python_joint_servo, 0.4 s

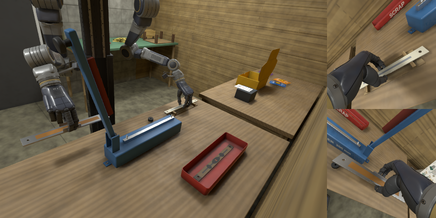R joints 11 -6 3 116 17 -77 -27, 406 -219 933, 0 0 -100, 97 26 0, 32, tips 16 22 125, 24 69 125, 7 69 125, -10 43 56, -22 42 51. L joints 4 -31 35 105 39 -45 -34, 274 386 828, 4 1 -100, -97 -26 -4, 19, tips 15 -26 124, 24 -60 126, 6 -61 125, -10 -40 62, -21 -40 56. Torso joints 694. Base. Camera 999 -230 1325, -72 48 -50, 50 86 10
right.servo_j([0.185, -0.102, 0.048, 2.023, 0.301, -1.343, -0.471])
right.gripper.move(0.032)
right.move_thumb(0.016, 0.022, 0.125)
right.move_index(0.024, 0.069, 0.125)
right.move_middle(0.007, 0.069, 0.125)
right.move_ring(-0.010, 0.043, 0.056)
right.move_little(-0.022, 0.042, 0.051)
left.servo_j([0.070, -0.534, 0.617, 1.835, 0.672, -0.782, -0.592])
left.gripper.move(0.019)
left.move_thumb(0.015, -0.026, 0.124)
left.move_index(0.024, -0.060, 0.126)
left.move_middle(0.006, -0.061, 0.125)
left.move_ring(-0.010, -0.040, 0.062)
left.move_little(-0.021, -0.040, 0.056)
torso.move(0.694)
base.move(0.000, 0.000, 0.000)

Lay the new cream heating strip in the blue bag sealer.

right.servo_j([0.185, -0.101, 0.049, 2.024, 0.301, -1.344, -0.470])
right.gripper.move(0.017)
right.move_thumb(0.019, 0.059, 0.111)
right.move_index(0.021, 0.049, 0.119)
right.move_middle(0.005, 0.051, 0.118)
right.move_little(-0.021, 0.041, 0.052)
left.servo_j([0.073, -0.536, 0.624, 1.867, 0.664, -0.811, -0.577])
left.gripper.move(0.004)
left.move_thumb(0.017, -0.042, 0.120)
left.move_index(0.022, -0.050, 0.123)
left.move_middle(0.006, -0.054, 0.122)
left.move_ring(-0.010, -0.041, 0.058)
left.move_little(-0.021, -0.040, 0.053)
